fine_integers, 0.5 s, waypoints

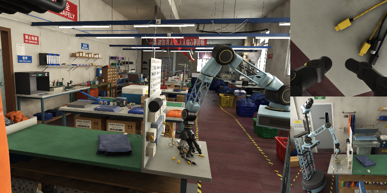R 582 327 86, -4 22 -97, -39 -90 -19, 22, tips 0 -24 176, 30 125 157, 0 22 178, -30 124 157. Base. Camera 139 1655 702, 50 -85 -15, -86 -51 3
58188,32676,8640,-28687,5830,1264,2211,0,-2377,17603,3034,12460,15713,0,2164,17795,-3034,12437,15695,0,0,0

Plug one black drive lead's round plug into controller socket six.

58896,39848,7884,-27560,5384,2104,2245,0,-2332,17617,3034,12460,15730,0,2120,17804,-3034,12445,15686,-1,1,0
